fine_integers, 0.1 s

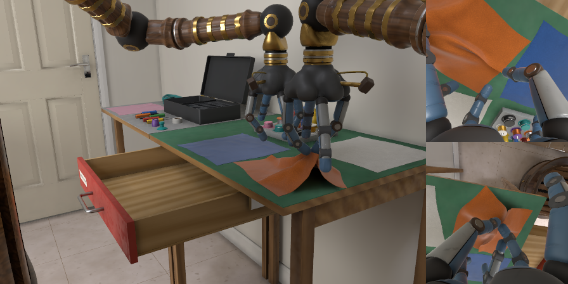R 571 -65 904, 0 0 -100, -74 67 0, 0, tips 0 -3 177, 121 0 175, 0 16 177, -121 0 174. L 630 109 894, 0 0 -100, -86 50 0, 38, tips 0 29 179, 146 0 158, 0 -29 179, -146 0 157. Base. Camera -70 -560 1134, 58 78 -26, 80 -60 -3
57081,-6545,90361,-12709,28698,59,0,0,-263,17726,12092,-5,17456,-5,1640,17688,-12102,7,17447,63013,10936,89394,15639,-27219,-49,3802,0,2882,17900,14581,-7,15759,-48,-2880,17901,-14583,-3,15744,0,0,0

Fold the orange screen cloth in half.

57073,-6543,90363,-12712,28697,57,0,0,-90,17620,12064,-5,17471,-6,1382,17543,-12139,7,17478,62786,10779,88552,15591,-27272,53,2967,0,2399,17898,14518,-7,15799,-48,-2390,17898,-14566,-3,15739,-2,5,2
